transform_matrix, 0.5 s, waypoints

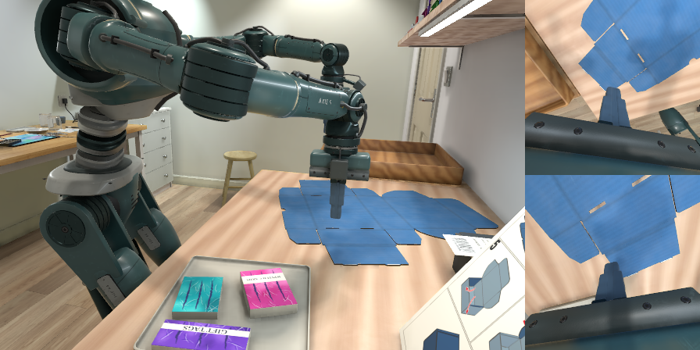R 499 -221 78, 0 -4 -100, 97 -26 1, 0. L 552 161 186, -1 4 -100, -80 -60 -2, 0. Base. Camera 333 -884 345, 2 96 -28, 100 -2 2
right matrix: 0.255 0.967 -0.004 0.499 0.966 -0.255 -0.043 -0.221 -0.043 0.007 -0.999 0.078; gripper: 0.000
left matrix: 0.596 -0.803 -0.006 0.552 -0.802 -0.596 0.040 0.161 -0.036 -0.019 -0.999 0.186; gripper: 0.000
base: 0.000 0.000 0.000

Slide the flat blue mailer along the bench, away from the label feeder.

right matrix: 0.254 0.967 0.003 0.555 0.966 -0.253 -0.046 -0.207 -0.043 0.015 -0.999 0.058
left matrix: 0.294 -0.956 -0.002 0.572 -0.954 -0.294 0.055 0.151 -0.053 -0.014 -0.999 0.106
base: 0.000 -0.001 0.000
